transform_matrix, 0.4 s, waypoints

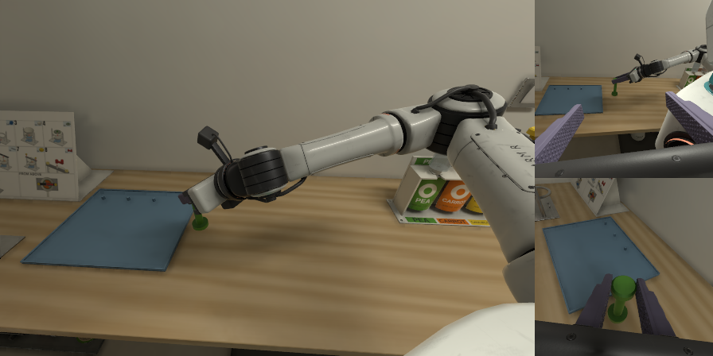R 570 -78 1044, 75 33 -57, 40 -92 0, 36. L 150 273 1325, 68 -65 -34, -61 -76 25, 128. Base. Head -29 36. Camera 147 -42 1369, 71 -39 -59, -48 -87 0
right matrix: 0.527 0.397 0.752 0.570 0.226 -0.918 0.326 -0.078 0.820 -0.002 -0.573 1.044; gripper: 0.036
left matrix: 0.417 -0.606 0.678 0.150 -0.039 -0.757 -0.653 0.273 0.908 0.246 -0.339 1.325; gripper: 0.128
base: 0.000 0.000 0.000
head: -0.506 0.627

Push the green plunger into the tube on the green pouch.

right matrix: 0.570 0.147 0.808 0.538 0.088 -0.989 0.118 -0.220 0.817 0.004 -0.577 1.091; gripper: 0.026
left matrix: 0.417 -0.605 0.678 0.150 -0.039 -0.757 -0.652 0.273 0.908 0.245 -0.339 1.325
